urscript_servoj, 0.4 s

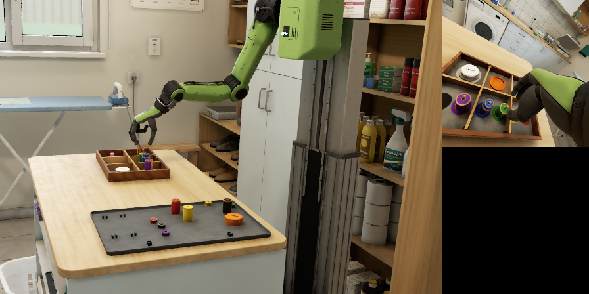R joints 2 24 93 -64 40, 494 -365 97, 2 -3 -100, 83 -56 3, 34, tips 15 22 124, 24 71 126, 7 71 126, -10 40 66. Torso joints 927. Base. Camera 1472 1380 574, -59 -77 -24, -80 60 5
servoj([0.0316, 0.4217, 1.6294, -1.1135, 0.6956])
rq_move(165)
set_thumb([0.015, 0.022, 0.124])
set_index([0.024, 0.071, 0.126])
set_middle([0.007, 0.071, 0.126])
set_ring([-0.010, 0.040, 0.066])
set_torso([0.927])
set_base([0.000, 0.000, 0.0000])

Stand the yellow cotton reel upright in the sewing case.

servoj([0.0366, 0.4189, 1.6252, -1.1147, 0.6915])
set_thumb([0.015, 0.023, 0.124])
set_ring([-0.010, 0.040, 0.065])
set_base([0.015, 0.001, 0.0913])
